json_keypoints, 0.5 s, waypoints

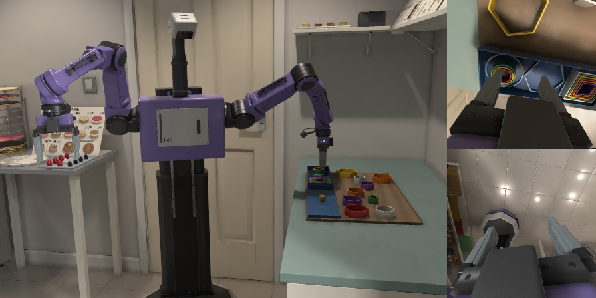R 520 -388 1064, 0 0 -100, 0 -100 0, 94. L -35 632 858, 1 0 -100, 95 -31 1, 69. Camera 1881 -90 1344, -97 14 -20, 14 99 -2
{"right": {"points": [520.2, -387.8, 1184.2, 520.3, -331.0, 1064.1, 520.3, -445.0, 1064.3]}, "left": {"points": [-35.9, 631.8, 978.1, 7.8, 618.4, 858.6, -76.9, 645.5, 857.7]}}

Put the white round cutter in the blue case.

{"right": {"points": [521.2, -388.6, 1183.8, 521.2, -331.6, 1063.8, 521.2, -445.6, 1063.8]}, "left": {"points": [165.3, 644.2, 979.7, 209.8, 630.6, 860.2, 123.8, 658.1, 859.2]}}
